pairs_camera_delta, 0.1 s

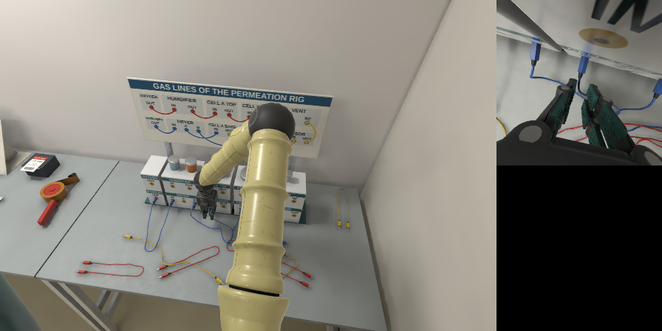R -178 216 1239, -3 68 73, 99 14 -9, 21. Camera 1945, 3 -73 -68

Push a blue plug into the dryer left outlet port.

position x=+29 y=+7 z=-22 rotation rx=-0.6 ry=+6.1 rz=+5.2
